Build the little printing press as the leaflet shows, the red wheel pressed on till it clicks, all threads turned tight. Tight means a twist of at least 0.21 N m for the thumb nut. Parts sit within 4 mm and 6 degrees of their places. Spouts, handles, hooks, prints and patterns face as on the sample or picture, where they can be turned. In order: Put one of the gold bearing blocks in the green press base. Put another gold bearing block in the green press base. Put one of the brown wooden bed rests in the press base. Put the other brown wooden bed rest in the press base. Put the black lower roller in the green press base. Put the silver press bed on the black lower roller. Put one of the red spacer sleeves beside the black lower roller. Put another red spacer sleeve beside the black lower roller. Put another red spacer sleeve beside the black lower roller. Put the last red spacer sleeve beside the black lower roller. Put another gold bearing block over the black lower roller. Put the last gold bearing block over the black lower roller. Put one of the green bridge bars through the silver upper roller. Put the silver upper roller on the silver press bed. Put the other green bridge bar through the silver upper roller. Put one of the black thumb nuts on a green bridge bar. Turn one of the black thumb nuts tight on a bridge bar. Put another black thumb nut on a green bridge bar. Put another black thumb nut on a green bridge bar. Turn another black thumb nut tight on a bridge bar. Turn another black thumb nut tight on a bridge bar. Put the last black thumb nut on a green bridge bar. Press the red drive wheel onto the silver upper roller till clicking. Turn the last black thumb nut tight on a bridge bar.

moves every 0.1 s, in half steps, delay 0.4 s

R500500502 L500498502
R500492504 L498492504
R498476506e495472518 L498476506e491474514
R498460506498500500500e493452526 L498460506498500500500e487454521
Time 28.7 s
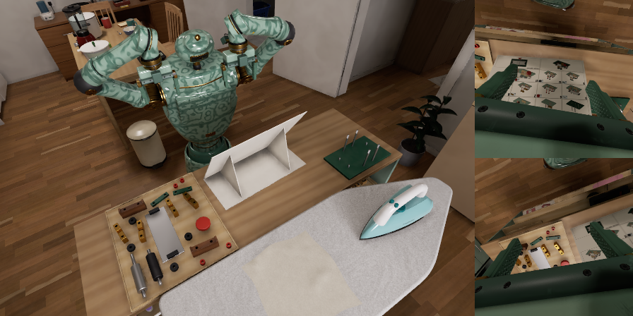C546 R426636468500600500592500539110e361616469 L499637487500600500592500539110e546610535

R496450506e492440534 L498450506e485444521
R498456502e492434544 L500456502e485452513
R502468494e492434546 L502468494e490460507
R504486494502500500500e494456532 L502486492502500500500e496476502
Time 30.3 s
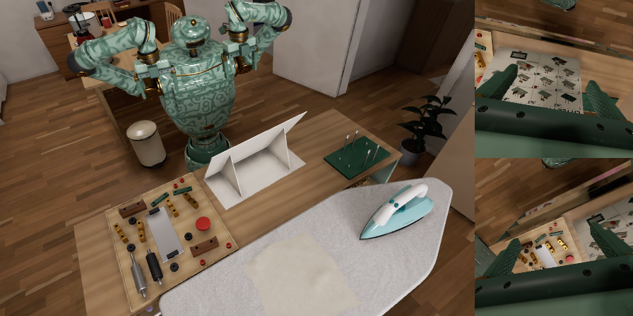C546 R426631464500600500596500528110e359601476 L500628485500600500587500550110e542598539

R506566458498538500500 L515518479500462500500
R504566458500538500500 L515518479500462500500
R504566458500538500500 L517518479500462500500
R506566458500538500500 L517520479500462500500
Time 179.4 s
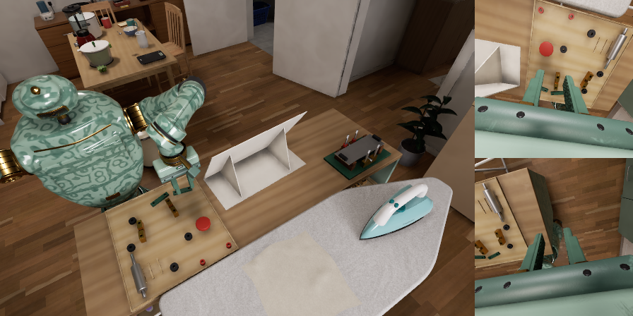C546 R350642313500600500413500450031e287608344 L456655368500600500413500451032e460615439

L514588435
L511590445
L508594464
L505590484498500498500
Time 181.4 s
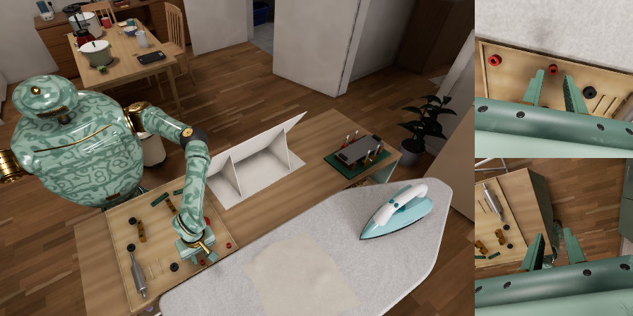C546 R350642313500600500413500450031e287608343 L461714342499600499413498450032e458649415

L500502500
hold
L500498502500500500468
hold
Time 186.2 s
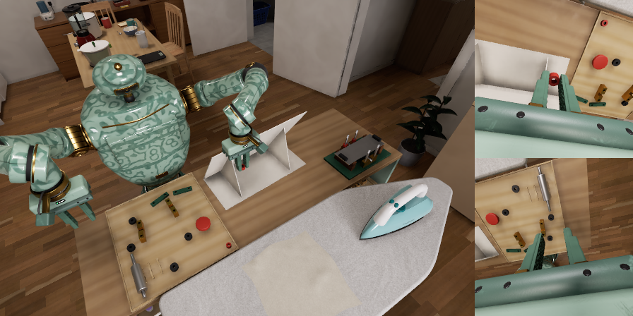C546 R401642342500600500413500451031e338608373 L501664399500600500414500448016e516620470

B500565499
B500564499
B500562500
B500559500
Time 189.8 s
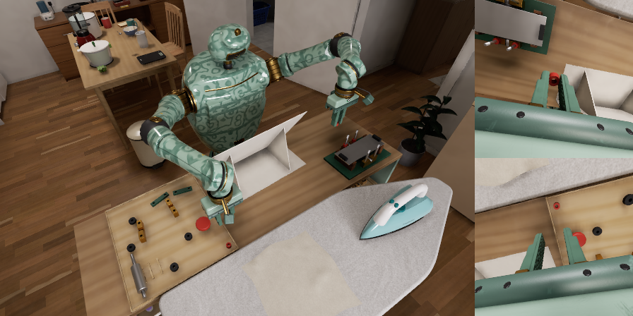C546 R484684360501600502413502451031e432632410 L588664447500600500414500449016e603620518

R500520502
R500508502
R500502502
hold
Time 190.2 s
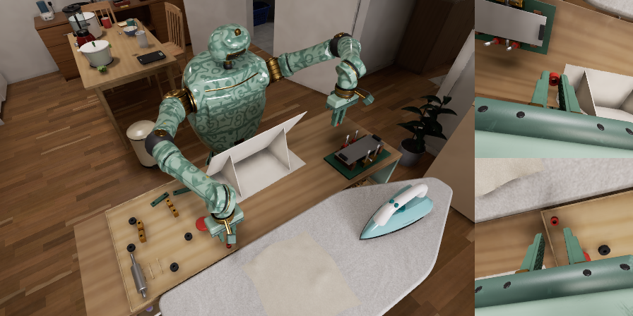C546 R484702357501600502413501450031e432642407 L588664447500600500414500449016e602620518

hold
hold
R498510504
R498524506
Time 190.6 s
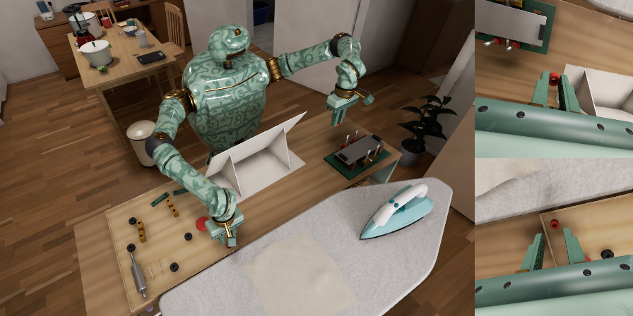C546 R484705357501600501413501450031e432643407 L588664447500600500414500449016e602620518

R498542506
R500550504
R500544502
R500532502
R498520502
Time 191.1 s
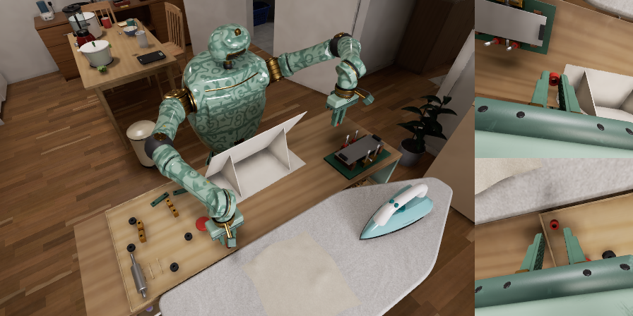C546 R484708357501600501413501450031e431646407 L588664447500600500414500449016e603620518

R498514500
R500508500
hold
R500500502
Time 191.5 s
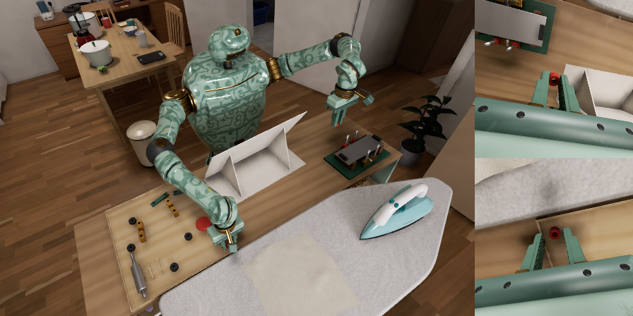C546 R484716357501600502413501450031e431649406 L588664447500600500414500449016e603620518

R500500502500500500469
hold
hold
hold
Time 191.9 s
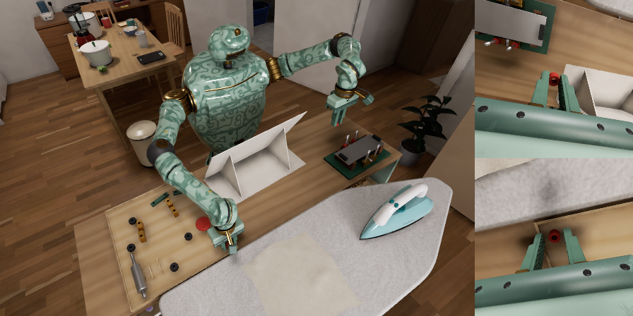C546 R484718357501600501413501450031e431650406 L588664447500600500414500449016e602620518

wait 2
R498486500 L512504499
R498468500 L530512496
R500438500 L558524493
R502416502 L579534490
R502402506 L591540489498500500500
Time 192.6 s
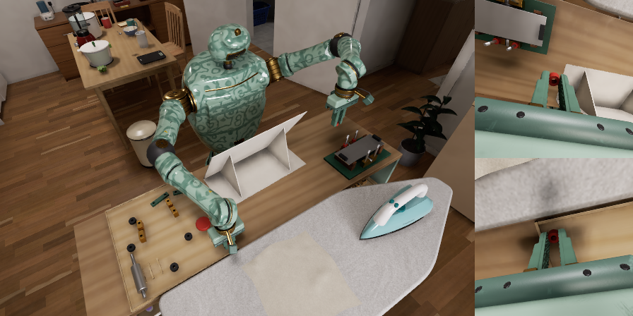C546 R484718358501600501413502450016e431650406 L588664447500600500414500449016e602620518

R505400512 L595544487
R516412535500498500500 L595546487
R527426558 L591548487
R534436572 L575556490
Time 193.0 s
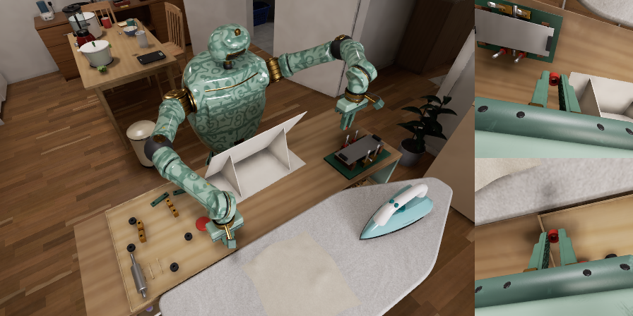C546 R484707357501600501413501450016e431644407 L599669446500600500414500449016e604623518

R536442578 L550560493
R538444582 L526552495
R538446582500500500500 L508536498
R538446584 L500520500
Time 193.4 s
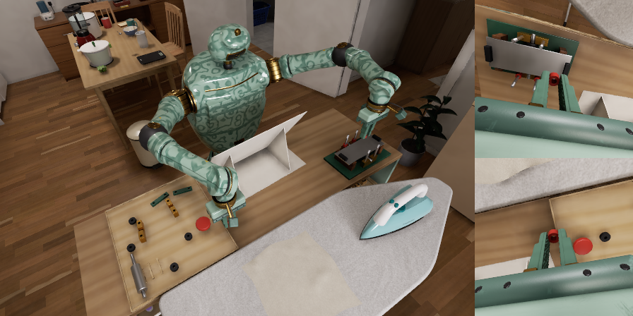C546 R487688364501600500414501449016e429634409 L619679443499600500414500449016e605629514

R538448582 L498510502
R536452576500498500500
R531460566
R521470549
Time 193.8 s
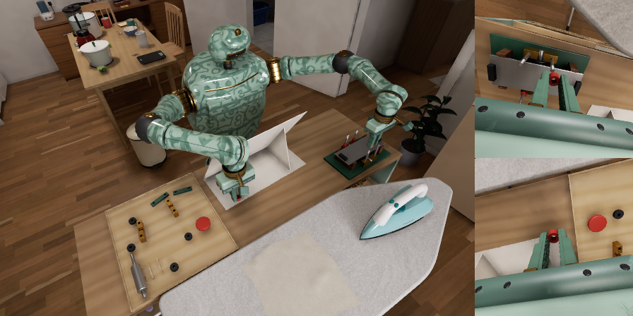C546 R495676381501600500414501449016e428626412 L626690442500600500414500449016e606635512

R512480531502500500500
R505490514
hold
hold
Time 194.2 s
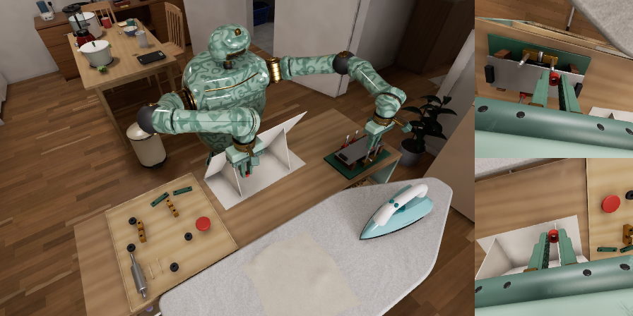C546 R502666396500600499414500448016e432620414 L626692442500600500414500449016e607636512

hold
hold
L500500500
L502502500
L502506502
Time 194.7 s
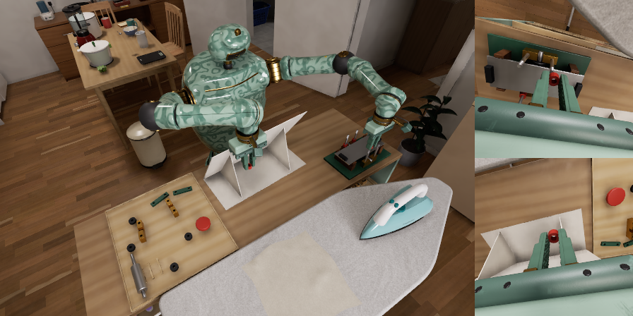C546 R504664400500600500414500448016e433619415 L626692442500600500414500449016e607636512

L502508502
L502508502502500500500
L502508502
L500508500
L500508500500498500500
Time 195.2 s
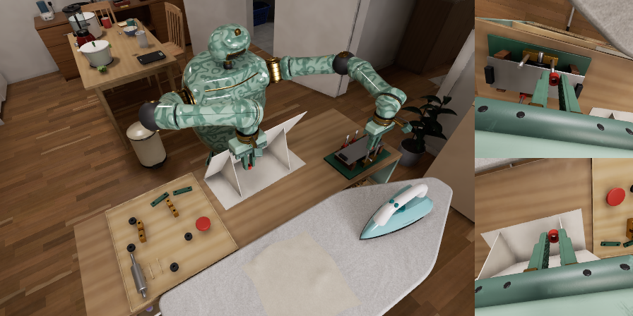C546 R504664400500600500414500448016e433619415 L626692442500600500414500449016e607636512

L500508502
L500510502
L500510502
L500510500
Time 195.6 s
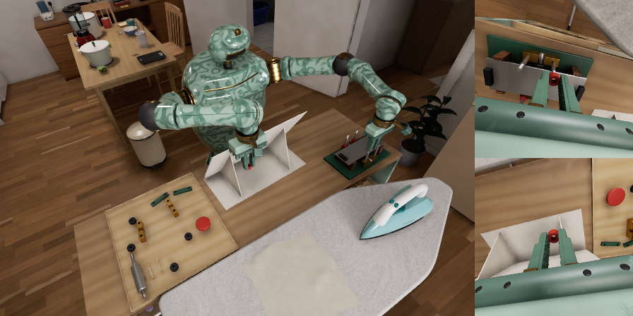C546 R504664400500600500414500448016e433619415 L626694442500600501414501449016e607637512

L500508500
L500508500
L500508502
L500510502
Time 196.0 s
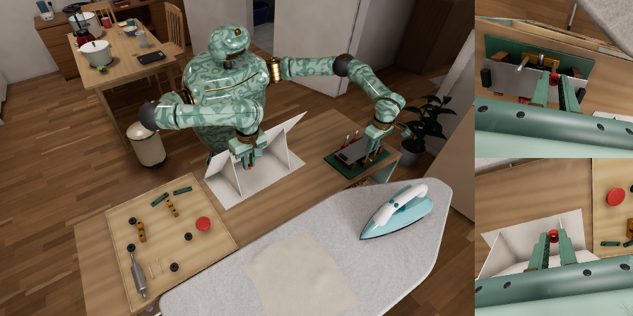C546 R504664400500600500414500448016e433619415 L627697442500600501414500448016e607638512

L500510500
L498508500
hold
L500500500
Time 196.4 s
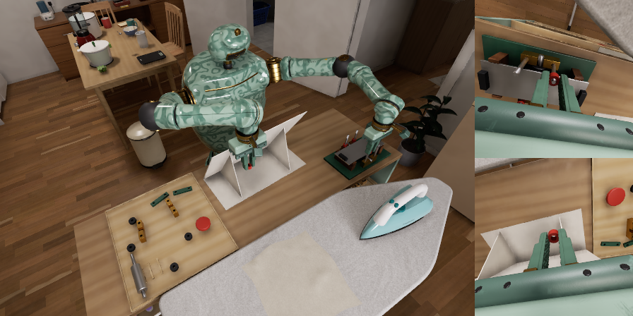C546 R504664400500600500414500448016e433619415 L627699442500600501414500449016e608640512

hold
hold
hold
hold
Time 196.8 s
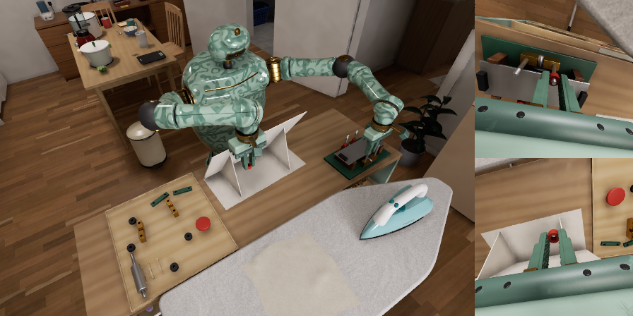C546 R504664401500600500414500448016e433619415 L627699442500600501414501448016e608640512

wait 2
L498500500
L498500502
L498502502
L498502502
L498504502
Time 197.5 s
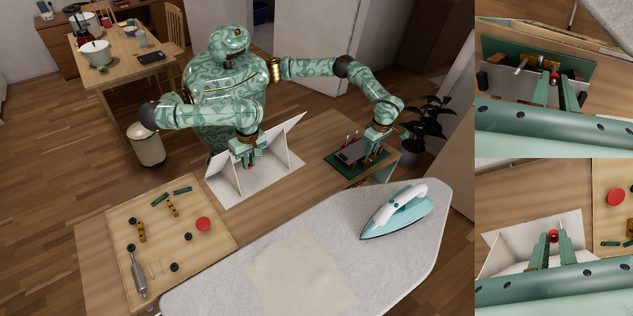C546 R504664400500600500414500448016e433619415 L627699442500600501414500449016e607640512

L500504502
hold
hold
L498514500
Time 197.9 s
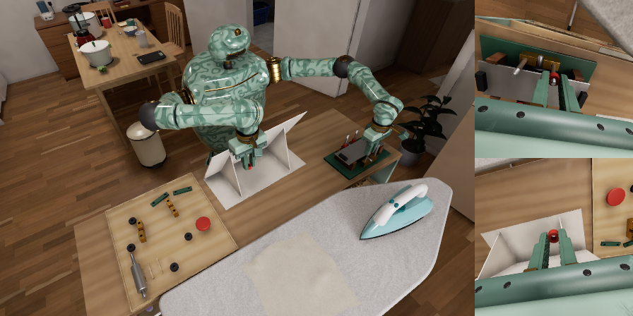C546 R504664400500600500414500448016e433619415 L626700442500600501414501449016e608640512

L498532500
L500544502
L500544502
L500532500
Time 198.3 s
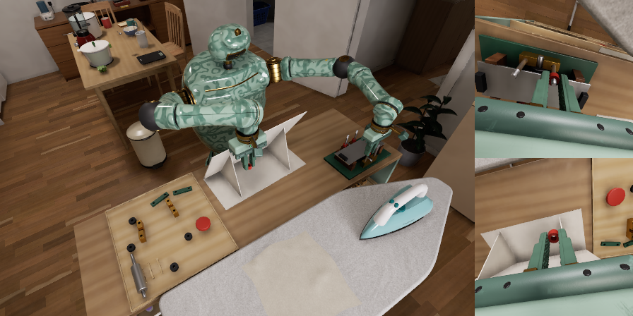C546 R504664400500600500414500448016e433619415 L626701442500600501414500449016e608640512

L500520500
hold
hold
hold
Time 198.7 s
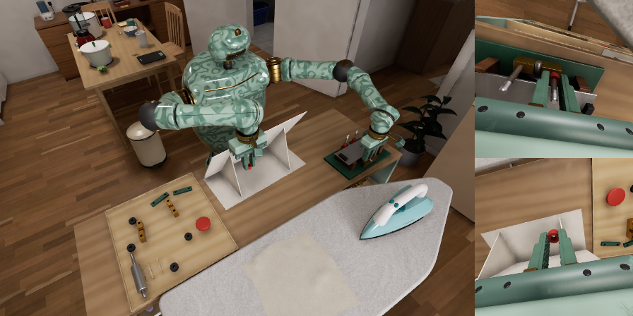C546 R504664400500600500414500448016e433619415 L626710442500600501414500449016e608645512

L498500502500500500510
hold
hold
hold
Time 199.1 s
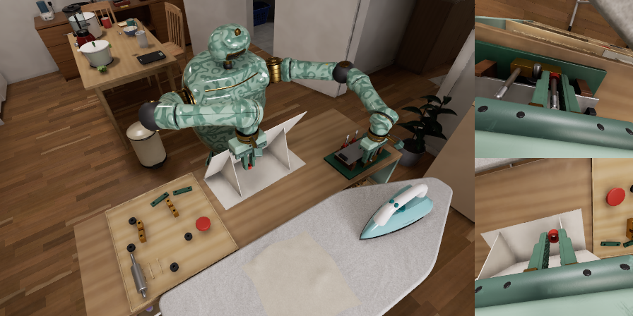C546 R504664400500600500414500448016e433619415 L626712442500600501414500449016e609646512

L500490500
L500476500
L500450502
L500422502
L498402502
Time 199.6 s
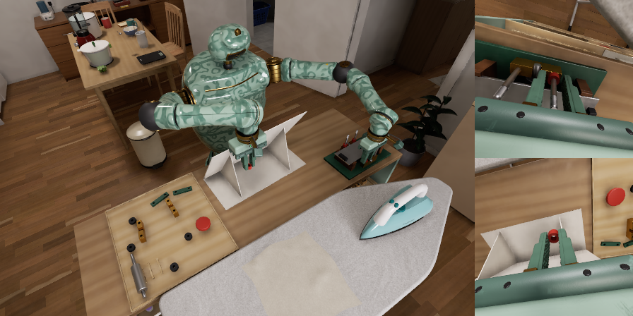C546 R504664400500600500414500448016e433619415 L626712442500600501414500449026e609646512

L498394500
L486396501500498500500
L462406504
L438416507500498500506
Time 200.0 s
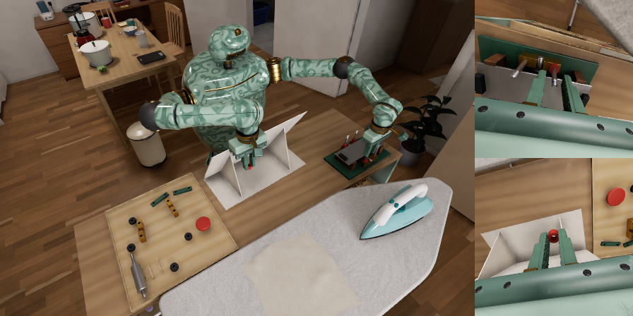C546 R504664400500600500414500448016e433619415 L627699442500600501414500448026e608641512

L421430508500498500500
L411440507
L407446507502498500500
L403448507
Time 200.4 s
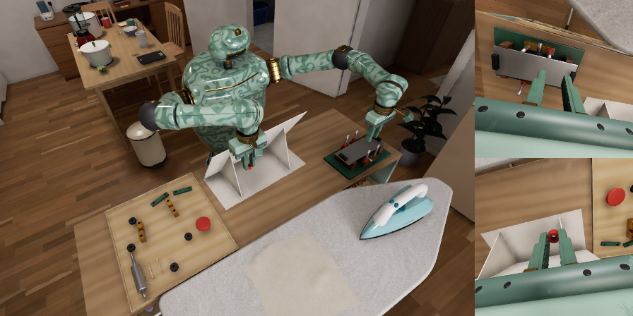C546 R504664400500600500414500448016e433619415 L619676443500600500415500447028e605628514

L403450507500498502500
L401448507500498502500
L401450507
L401450507500498502500
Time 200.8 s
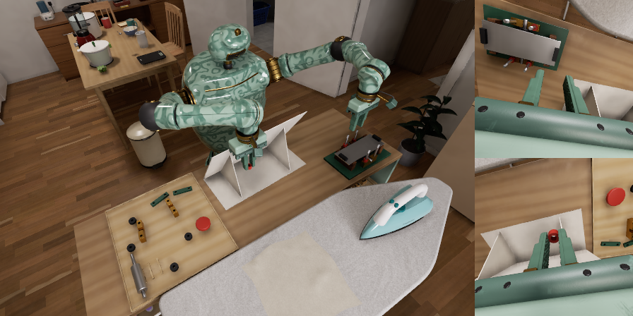C546 R504664400500600500414500448016e433619415 L603665444501600500416501446032e603622516

L403450507
L407452509500498500500
L415456507
L432464504
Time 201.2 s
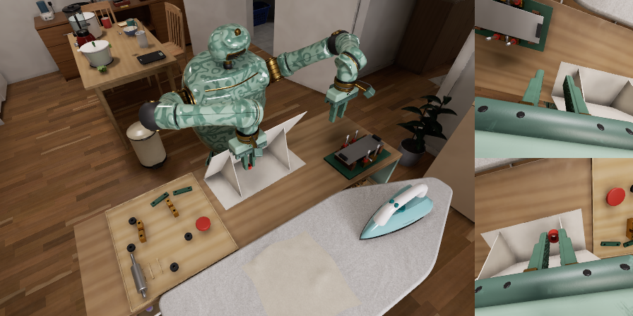C546 R504664400500600500414500448016e433619415 L582655445500600500416500445032e599616515

L454476504500498502500
L476488503
L490494501
hold
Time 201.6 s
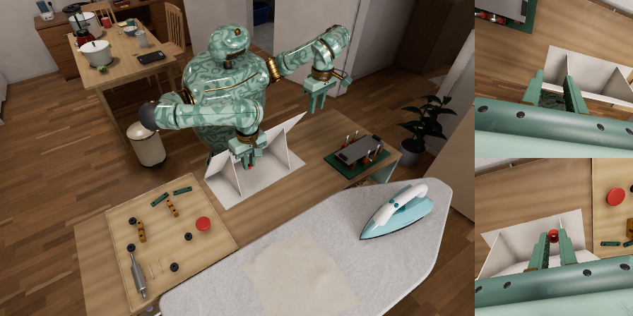C546 R504664400500600500414500448016e433619415 L562644446501600499417500444032e591608511

hold
hold
B500502500
B500508500
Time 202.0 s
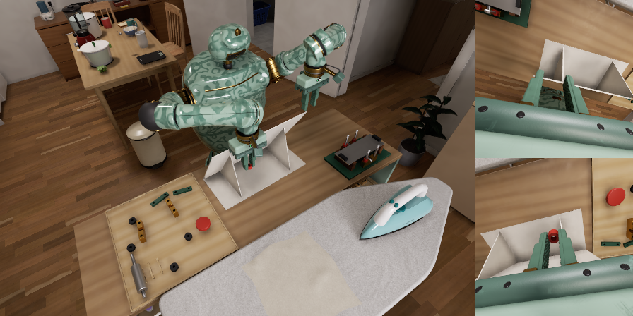C546 R504664400500600500414500448016e433619415 L559642446500600500418500443032e589607510

B500518500
L504500504 B500527500
B500536500
B499543501
B499550500
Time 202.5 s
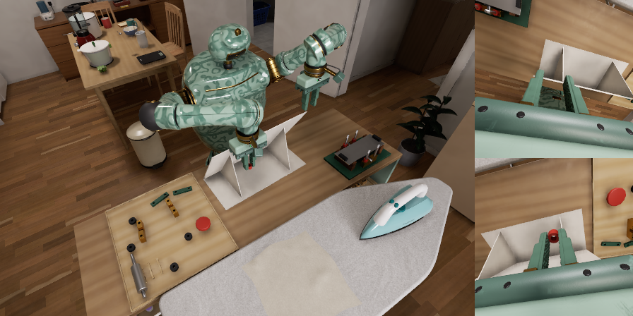C546 R505664401501600500414501448016e434619416 L559642447500600500418500443032e591607510

B499555500
B500559500
B500561501
B500562501
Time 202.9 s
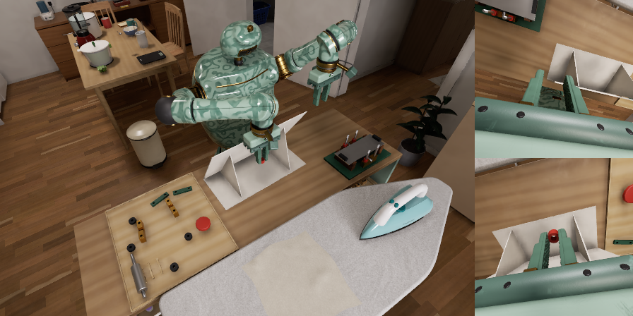C546 R517664408501600500414501448016e447619423 L572643454500600500418500443032e603607518

B499563501
B499560500
B499557500
B500551500
